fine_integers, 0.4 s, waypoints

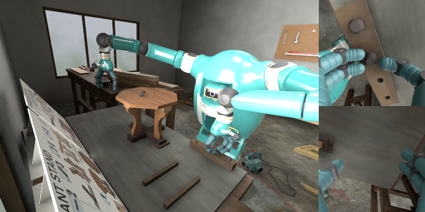R 517 -430 1017, 0 1 -100, 38 -93 -1, 87, tips 0 -53 145, 12 52 146, -12 52 147. L 330 160 850, -1 1 -100, 92 -39 -1, 19, tips 0 18 130, 12 -18 131, -12 -17 131. Base. Camera 872 388 1248, -63 -69 -36, -75 66 5
51708,-42984,101746,-30713,-6044,-71,8726,0,-5281,14544,1152,5160,14647,-1152,5150,14684,33037,16050,85046,-26100,-17296,37,1866,0,1834,12962,1151,-1756,13090,-1151,-1728,13079,0,0,0

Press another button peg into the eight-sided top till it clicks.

51695,-42990,101738,-30713,-6043,-66,8754,0,-5272,14555,1152,5195,14686,-1151,5147,14674,33041,16049,84804,-26111,-17301,25,1082,0,1384,12962,1152,-1256,13090,-1151,-1278,13079,1,1,0
